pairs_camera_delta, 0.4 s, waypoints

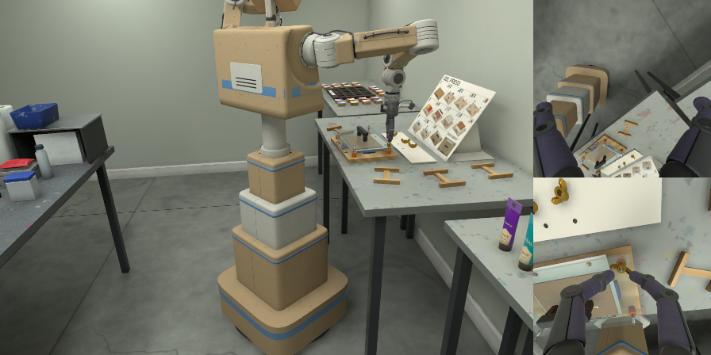R 491 -162 1552, 6 92 40, -15 40 -90, 21, tips 0 -19 146, 0 18 147. L 45 -589 2053, 6 92 40, 64 -34 69, 126, tips 0 101 127, 0 -103 129. Base. Camera 1412, -6 -92 -40

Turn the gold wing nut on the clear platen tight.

R: position x=+1 y=+22 z=+10 rotation rx=-1.6 ry=-23.1 rz=-10.0 grip=-1 thumb thumb_x=+0 thumb_y=+0 thumb_z=+0 index index_x=+0 index_y=+1 index_z=+0 | L: position x=+0 y=+0 z=+0 thumb thumb_x=+0 thumb_y=+1 thumb_z=-1 index index_x=+0 index_y=+0 index_z=+0 | base forward=+0 left=+0 turn_left=+0.0
